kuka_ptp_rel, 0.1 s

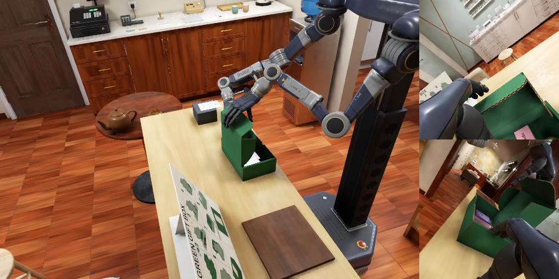R joints 46 45 -64 38 105 -83 -111, 499 -217 63, 4 40 -91, 8 91 41, 96, tips 15 -12 123, 21 100 126, 4 107 125, -12 107 122, -28 104 102. L joints -10 40 -44 82 -12 -86 56, 553 -46 220, 17 2 -99, -98 -9 -17, 96, tips 15 13 123, 21 -106 124, 4 -106 125, -13 -107 121, -28 -104 102. Torso joints 760. Base. Camera 893 949 914, -17 -79 -60, -96 26 -7

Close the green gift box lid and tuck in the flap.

R: PTP_REL {A1 0.05, A2 -0.02, A3 -0.01, A4 0.07, A5 -0.02, A6 0.00, A7 0.02}
R: GRIP(84.9)
L: PTP_REL {A1 -0.16, A2 -0.47, A3 -0.19, A4 0.55, A5 -0.38, A6 -0.35, A7 0.30}
